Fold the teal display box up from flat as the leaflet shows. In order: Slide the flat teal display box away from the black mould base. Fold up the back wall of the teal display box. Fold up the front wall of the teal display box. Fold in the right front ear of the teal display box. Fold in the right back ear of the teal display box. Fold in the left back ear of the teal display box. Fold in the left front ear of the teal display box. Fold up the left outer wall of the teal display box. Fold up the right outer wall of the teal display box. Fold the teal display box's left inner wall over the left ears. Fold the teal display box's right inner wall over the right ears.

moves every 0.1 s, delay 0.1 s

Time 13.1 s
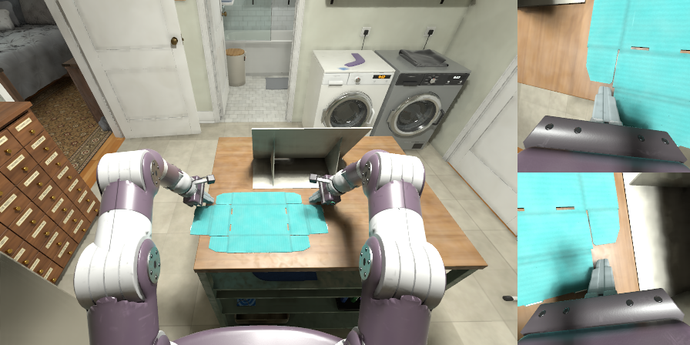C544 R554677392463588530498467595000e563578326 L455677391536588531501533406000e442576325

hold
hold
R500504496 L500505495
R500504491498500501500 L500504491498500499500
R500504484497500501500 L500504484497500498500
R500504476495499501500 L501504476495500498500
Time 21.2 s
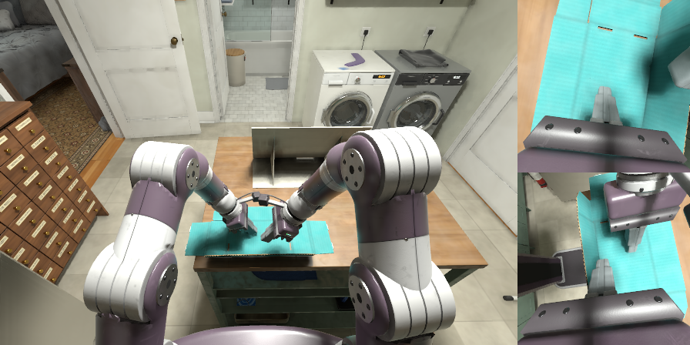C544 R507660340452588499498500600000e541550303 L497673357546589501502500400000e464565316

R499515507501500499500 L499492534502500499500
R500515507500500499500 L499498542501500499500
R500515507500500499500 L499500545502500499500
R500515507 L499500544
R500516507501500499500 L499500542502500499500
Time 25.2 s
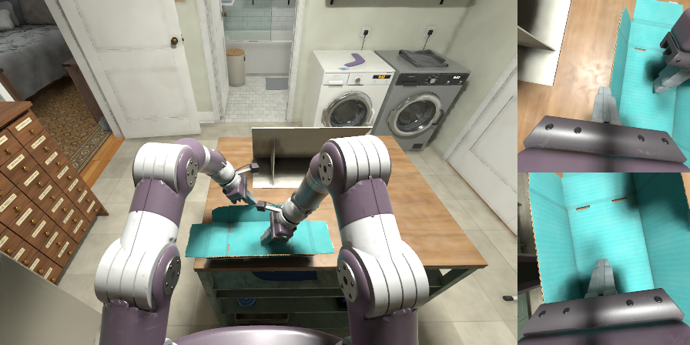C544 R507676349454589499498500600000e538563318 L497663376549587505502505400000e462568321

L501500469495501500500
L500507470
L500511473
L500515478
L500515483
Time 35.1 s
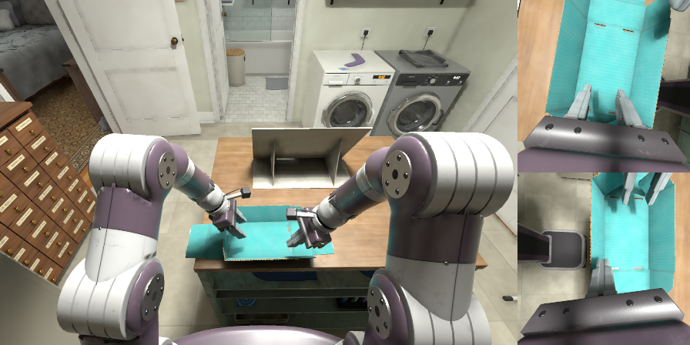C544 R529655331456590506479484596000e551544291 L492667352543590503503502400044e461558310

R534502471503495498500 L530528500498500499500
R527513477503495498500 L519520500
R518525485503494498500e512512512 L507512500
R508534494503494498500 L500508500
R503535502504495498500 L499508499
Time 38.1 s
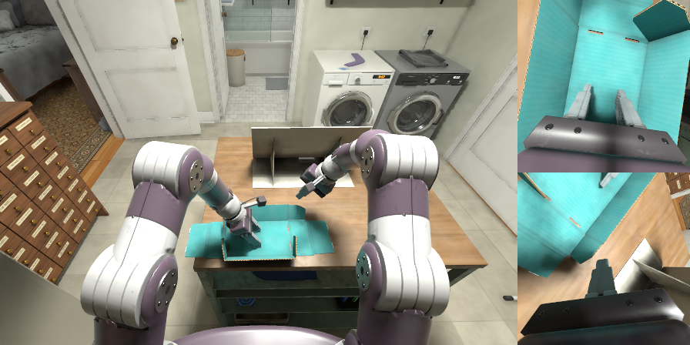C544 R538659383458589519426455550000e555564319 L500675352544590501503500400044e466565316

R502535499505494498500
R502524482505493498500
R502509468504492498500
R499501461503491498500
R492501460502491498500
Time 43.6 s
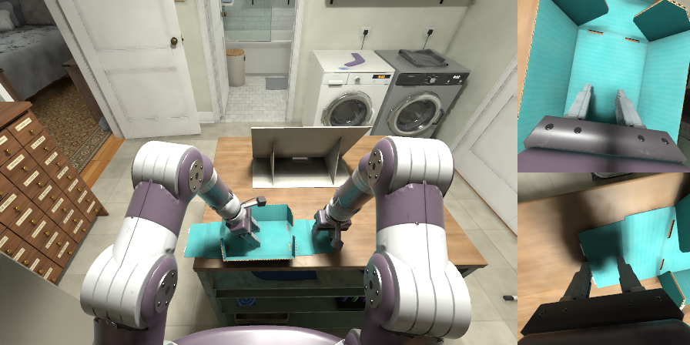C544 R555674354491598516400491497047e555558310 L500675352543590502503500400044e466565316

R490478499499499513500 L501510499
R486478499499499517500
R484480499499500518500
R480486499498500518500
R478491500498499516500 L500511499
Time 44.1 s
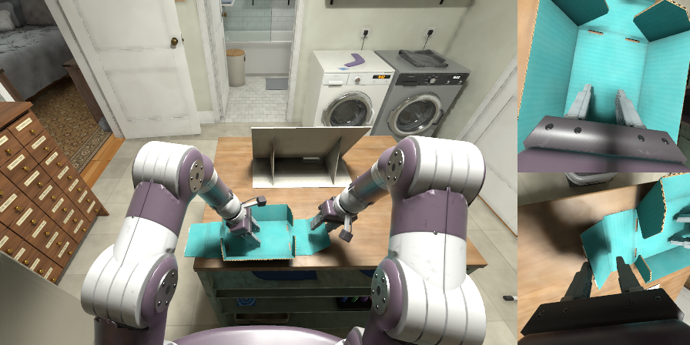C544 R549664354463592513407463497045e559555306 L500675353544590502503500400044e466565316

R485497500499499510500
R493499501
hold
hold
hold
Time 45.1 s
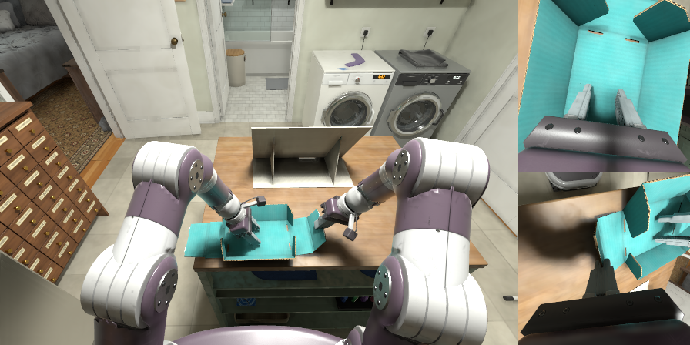C544 R550664354457590513410457497002e562557307 L500675353544590502503500400044e466565316

R497492501
R492485501500500498500
R486479500501500495500
R477476500501500492500
R470477500501500490500
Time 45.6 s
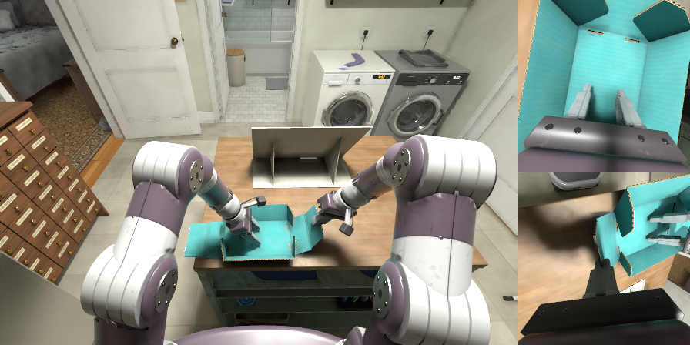C544 R545656354464592513407464498002e556551301 L500675353544590501503500400044e466565316

R468482499502500490500
R470488499502499490500
R475493499502499491500
R482496500502500494500
R490498500501500497500
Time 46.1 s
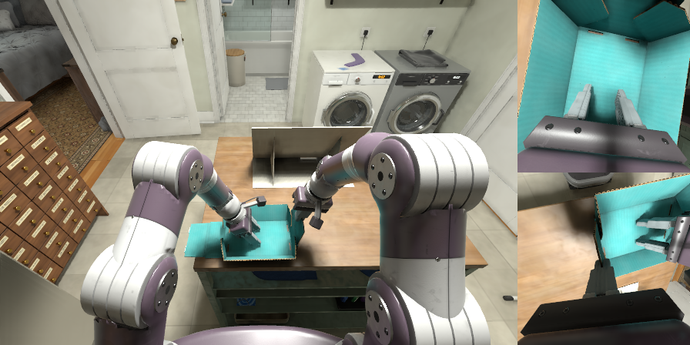C544 R531651354483598514401483497002e545546296 L500675353544590501503500400044e466565316

R496498500
hold
hold
R511495500501500500534
R520490501501500499500
R512481500501500499500
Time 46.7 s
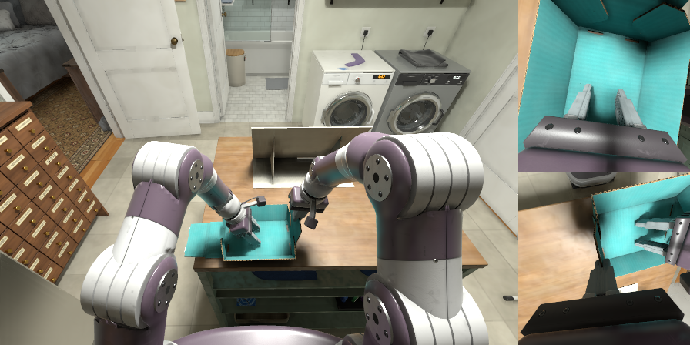C544 R534650354484598514401484497016e546546294 L500675352544590501503500400044e466565316

R496481499500500498500 L500509499500501501500
R489491500500500498500 L500502499503507502500
R489502501501500498500 L499493500507513503500e503492496
R491508500501500498500 L499484501509517503500e501487492
R492508498 L498478500509518503500e499485489
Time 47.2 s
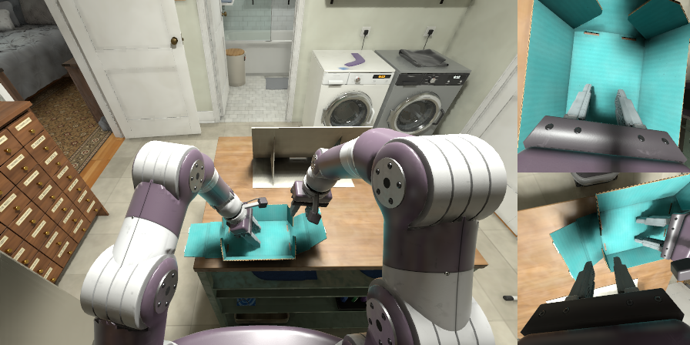C544 R532646353487598516401488497036e544544292 L500674352542591502491506401044e467563313

R492508497501500499500 L491477497509518503500e496485487
R492507498501500498500 L484476498509518503500e492484486
R491508499501500498500 L480477498509518503500e490485486
R491509499501500498500 L479477499508518504500e490486485
R492509499 L480477498508517504500e491486485
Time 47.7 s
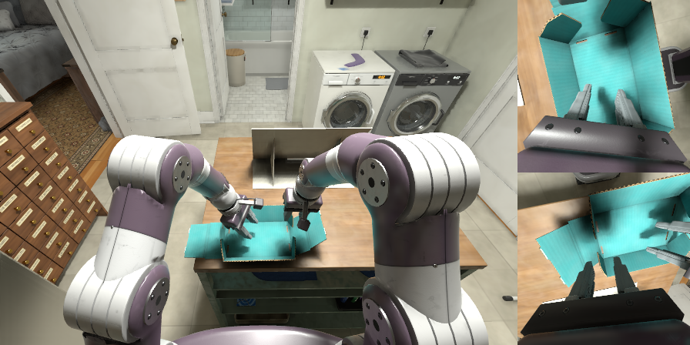C544 R528651353491598517400492497036e542546294 L493661352537593504456521413044e463554306

R492508498501500498500 L479479498508517504500e490487485
R492508499 L472486497508518503500e487491489
R491509499501500498500 L463495497508518503500e484495493
R486514499501500498500 L459499498508517504500e483497496
R481519499501500498500 L458501497508517504500e483498497
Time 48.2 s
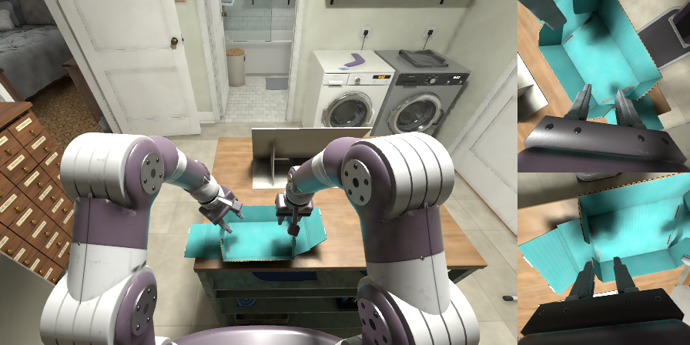C544 R523656353494598518400495497036e537548297 L479655351534594506432529433044e455550300

R479523498501500499500 L458500497509517504500e482498496
R479523498501500499500 L459502497509518504500e482499498
R479523498502500498500 L464512498508518504500
R479523498 L469524500508517504500
R479523498501500499500 L472531501509517504500
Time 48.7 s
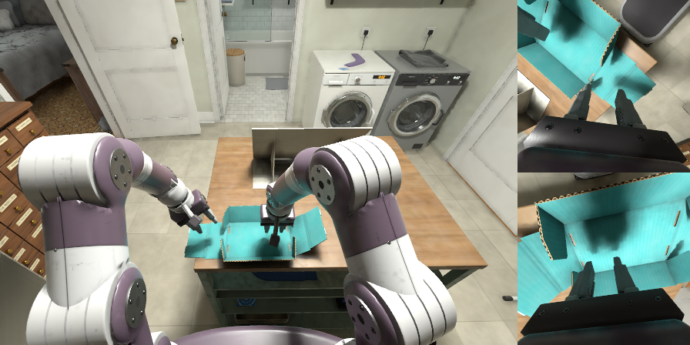C544 R513668353498598520400499497036e528556304 L459658351532594511413533463044e446551301

R481521498501500499500 L473531501509517504500
R488516498 L473531500509517504500
R496511498 L474530500508516504500
R500508499 L485525500505510503500
R502507499 L496519499
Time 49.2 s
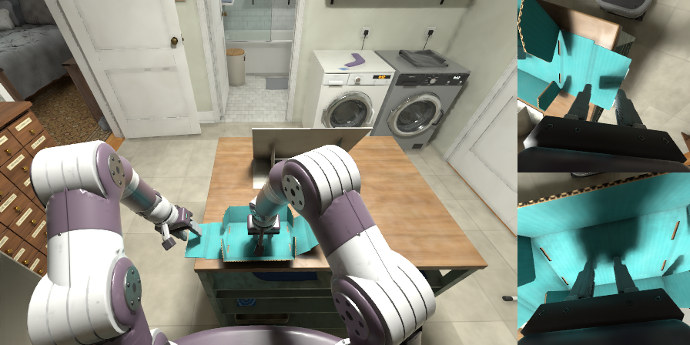C544 R506677352499598521400500497036e523562307 L445675351530594515405531495044e438561308

L501510499
R502505499
hold
hold
hold
hold
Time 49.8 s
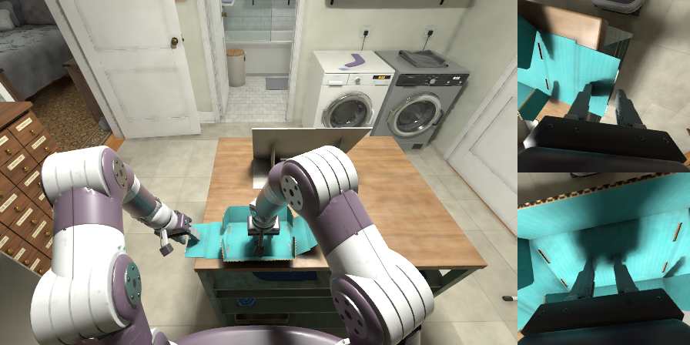C544 R506677353499598521400500497036e523562308 L445678351530594516405530496044e438563310

L501499499
L502499499
hold
L501499499
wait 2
R502507499 L506498500
R502509499 L511497501
L511492501
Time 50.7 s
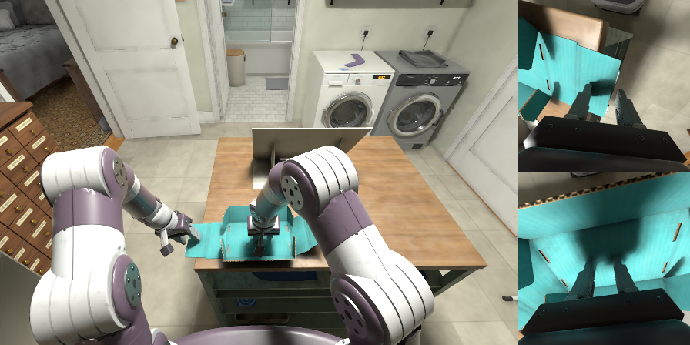C544 R506677353499598521400500497036e523562308 L447678351530594516405530496044e439563310

L508487501
L508482501500501498500
L510480501500501497500
L513479501500500496500
L516479501500500494500
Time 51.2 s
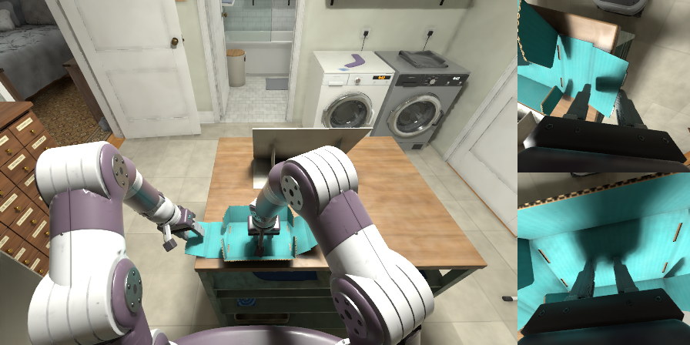C544 R506677353500598521400500497036e523562308 L450670352531594516405531497046e442557306

L520484501500501492500
L521489501500501491500
L515494501
L507498501500500497500
L502500501
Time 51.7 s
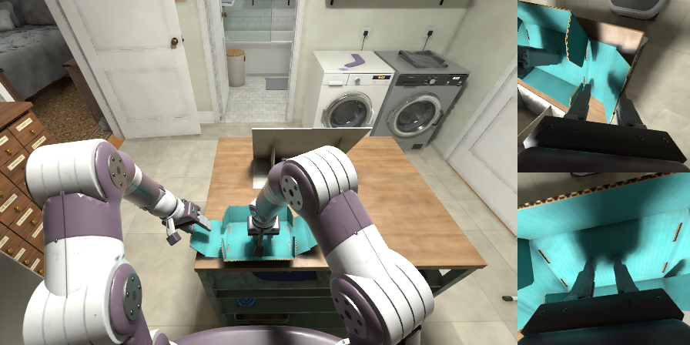C544 R506677353499598521400500497036e523562308 L457664352540590515409541497045e443555304

hold
L500500501500500499460
L493500500500500500460
L487501499500500500460
L489501499
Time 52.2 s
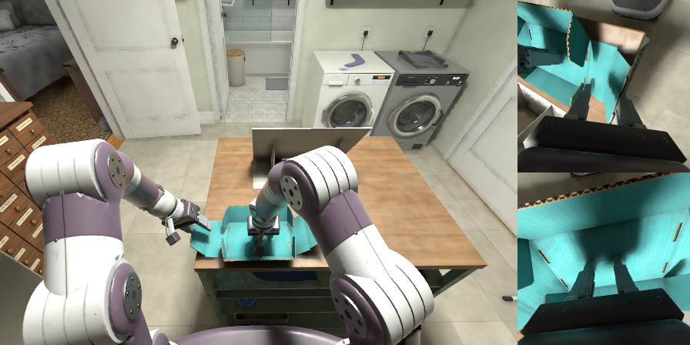C544 R506677353499598521400500497036e523562308 L455664352541590515409542497045e441556304

L496500499
L501496500500500501466
L505492500
L508485501500500502500
L513480501500500504500
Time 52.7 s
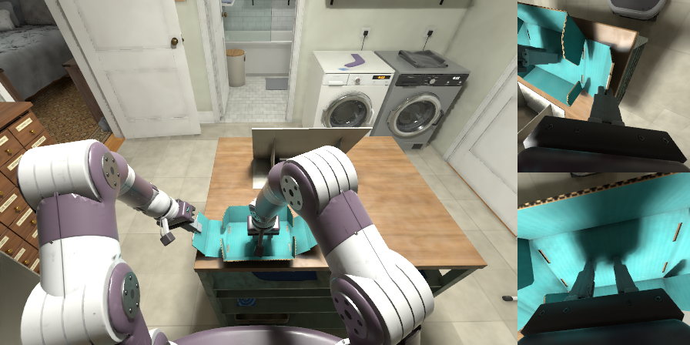C544 R506677353499598521400500497036e523562308 L454662351541590515409542497002e442554302

L522477501501500508500
L529478501501500511500
L533483501501500511500
L532489501501500510500
L527495501501500508500
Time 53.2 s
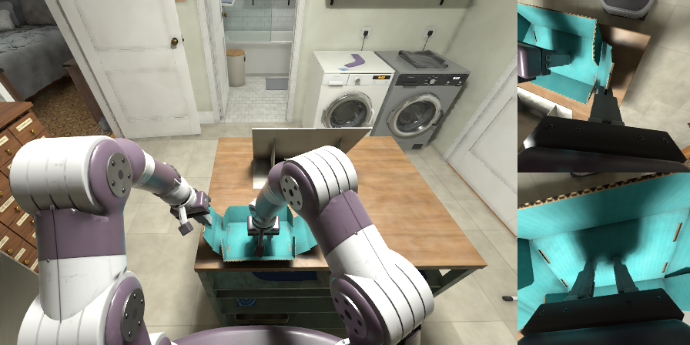C544 R506677353499598521400500497036e523562308 L468651352522596515403523497002e454546295

L520499501501500506500
L511501501501500503500
hold
hold
L502502501
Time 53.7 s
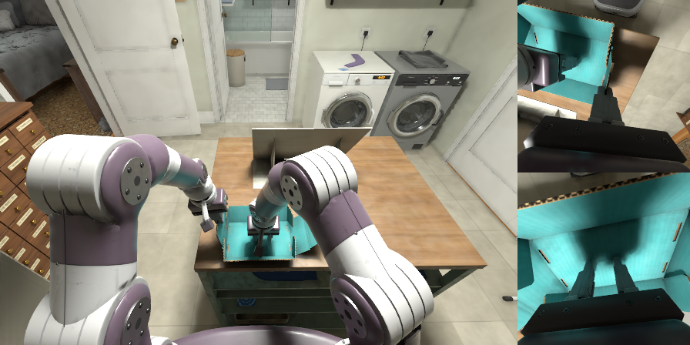C544 R506677353499598521400500497036e523562308 L472650352516598515401517497002e458546294

L500501501501499499540
L490498500499494499540
L481493500497488499540
L489485500496484499540
R501506500 L504482500495483499540
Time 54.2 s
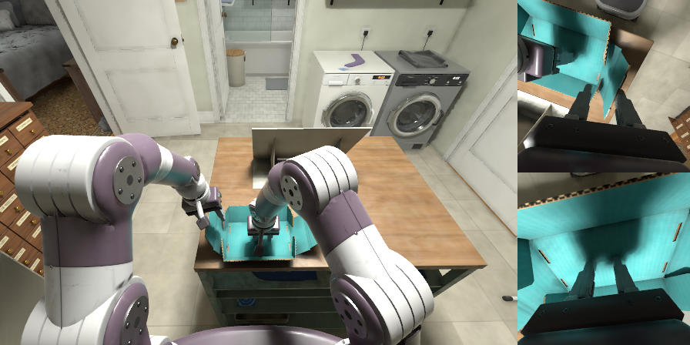C544 R506677353499598521400500497036e523562308 L468647352516598514403518482075e456545292

R500490500500500503500 L510489500495483500519
R500472500500500507500 L506498500496483500500
R506462500501500509500 L504503499496483500500
R514463498501500509500 L503503497496483500500
R520466498501500508500 L503503497497483500500
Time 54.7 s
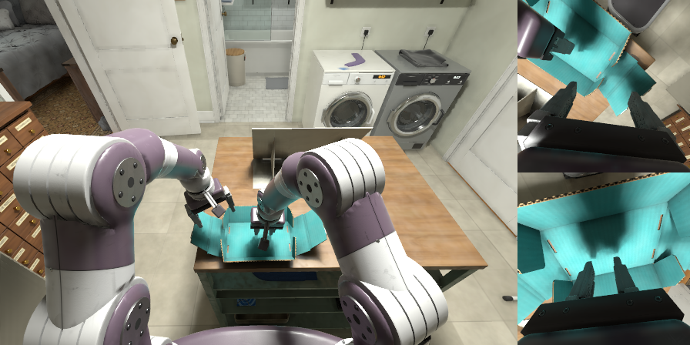C544 R508665353489597522401490497036e531553301 L471646351512599510414515451094e458545292

R521468498500500508500 L503504498497483500500
R520468499500500508500 L503504498496483500500
R522471499500500508500 L503504499496483500500
R531481499500501508500 L503504499497483500500
R541492499500501508500 L503504498497482500500
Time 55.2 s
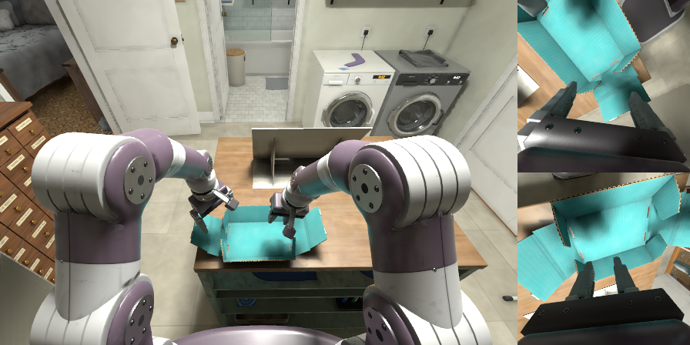C544 R520650352475594522403475498036e543546291 L472648351509599507433511426094e459546294

R546498499500500508500 L503503498496482500500
R547500500501500508500 L503504498496483500500
R547500500501500508500 L502504498496483500500
R547500499500500507500 L502503499496483500500
R546500498500501507500 L502503499497483500500
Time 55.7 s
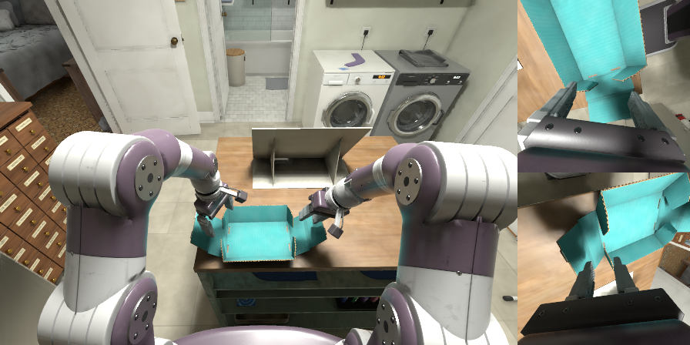C544 R547650352460589523409459497036e556548292 L473650350507600502464504407094e460547297

R544502499501501507500 L502505498497483501500
R535509500501500507500 L501509498497482500500
R524516501500500507500 L499513499498481500500
R518520502500501508500 L497515499499481500500
R514521501500501508500 L497515499499483500500
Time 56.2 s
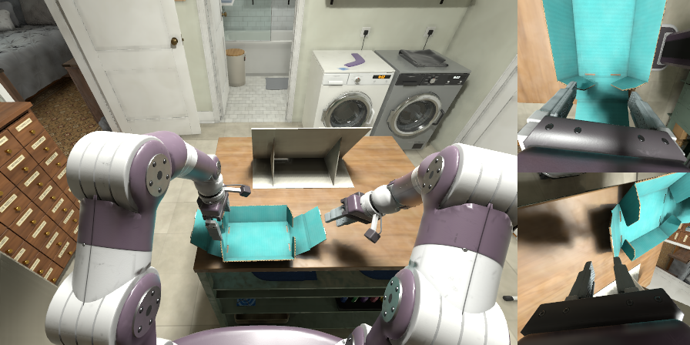C544 R561656353448582524415447498036e569555299 L473656350506600500493500400094e461550300

R499523500500500507500 L498512499500489500500
R483526500500500506500 L499509499
R474526501500500507500 L498508498
R474524500500500506500e501518520 L498507499e500503503
R483515499500500504500 L499504499e500503504
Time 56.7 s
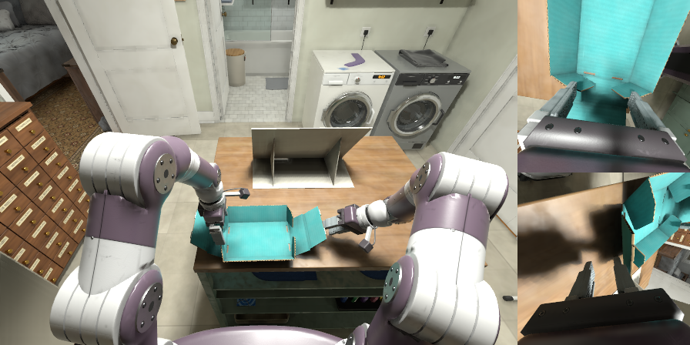C544 R554669353438575523423437498036e573566308 L473660350506600500503500400093e461552303

R493506499 Le501502503
hold
hold
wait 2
R499498499
R499498498
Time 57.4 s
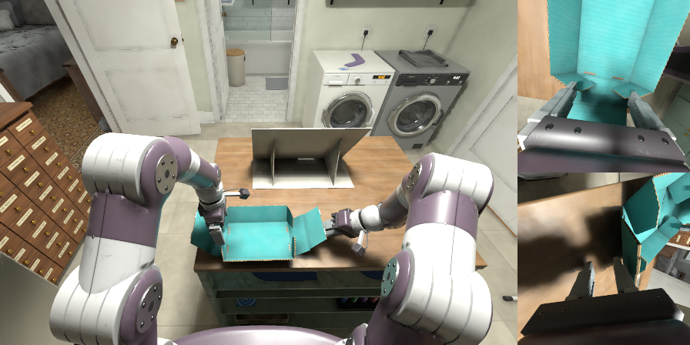C544 R552671353437574524423436498036e573567310 L473661350506600500503500400093e461552303

hold
hold
hold
R496500500 L504511500500500500460
R491499500 L508517501500500500460
R488495500500500499500 L508519500499500500460
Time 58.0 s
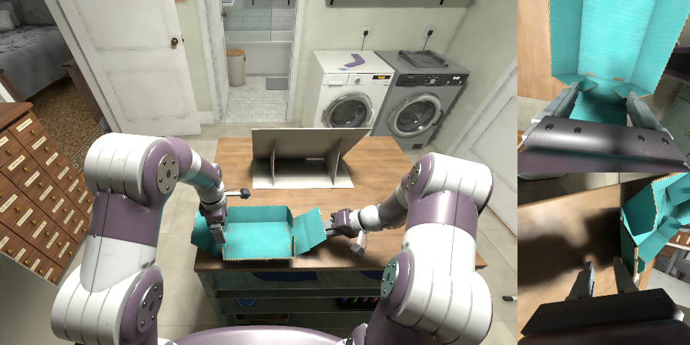C544 R550671354437574524423436498036e572567311 L474662352506600501503500400055e462554306

R487489501500500498500 L505515500500500499469
R486487500500500498500
R487487500500499498500 L500505500
R492492499 L500505500
R497496500
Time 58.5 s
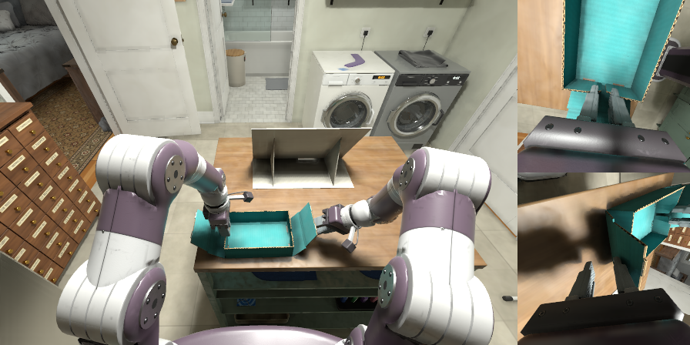C544 R545665354440576523421439497036e567561308 L475665351507600501503501400022e463555307

hold
hold
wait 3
R499500501
hold
hold
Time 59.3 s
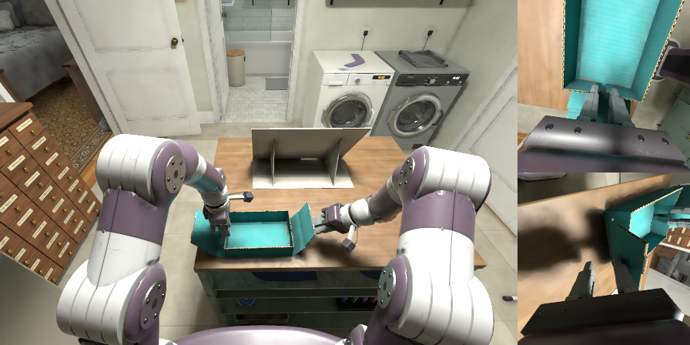C544 R544665354439576523421438497036e567561308 L475665351507600501503501400022e463555307

hold
R491490500499500496500
R483481499498499492500
R474478498498499490500
R469483498498499491500
R469492499498499493500
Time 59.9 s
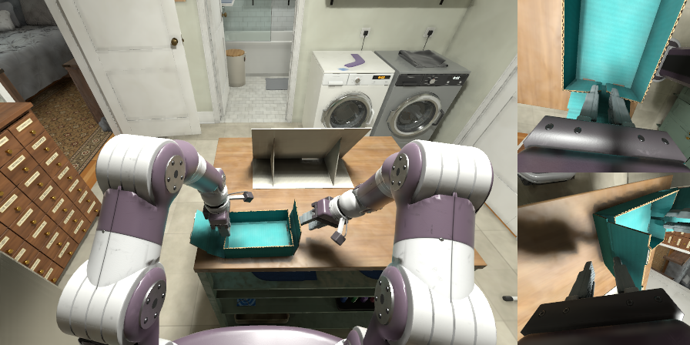C544 R535658353450584520414449498036e556553302 L475665351507600501503501400022e463555307

R472502499499498494500
R478511499498498494500
R485518500498499492500
R489522505500500488500
R492522509502501485500
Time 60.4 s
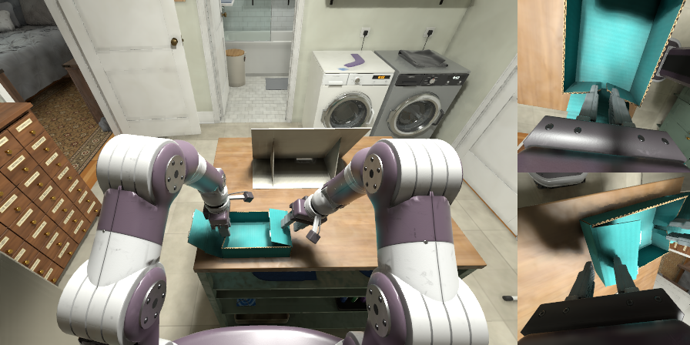C544 R525664354463591517407463497036e547554304 L475665352507600501503501400023e463555307

R496517510504501487500
R498512508506502490500
R500509506506502492500
R500508505507502491500
R500509506510501489500
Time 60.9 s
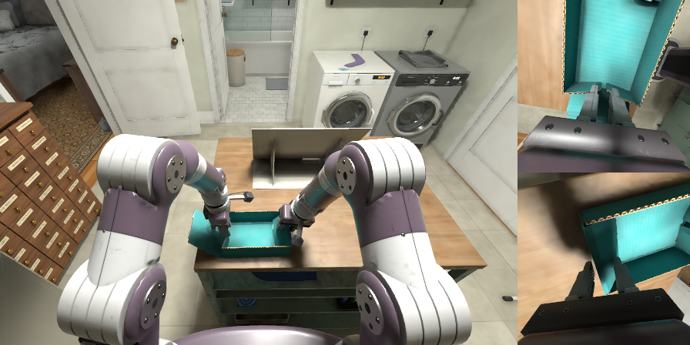C544 R524670358481595527402481497037e540556306 L476665352507600501503501400023e463555307

R500510507512501487500
R502507504514502487500
R503504501516501488500
R503502499515500490500
R503502499514500492500
